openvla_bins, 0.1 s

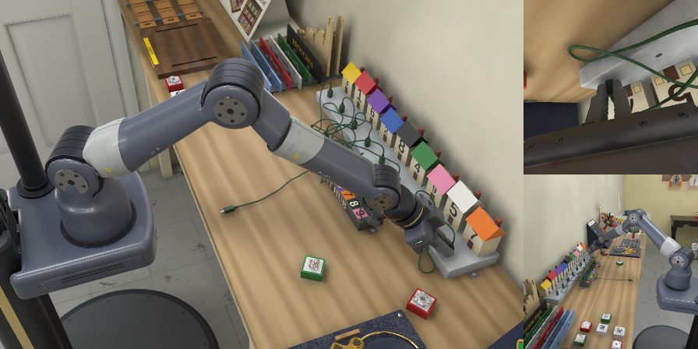R 382 151 1203, 70 57 44, 11 -69 71, 11. Base. Camera 1848, 0 -72 -70

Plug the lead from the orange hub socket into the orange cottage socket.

128 126 126 127 129 127 0 128 128 128
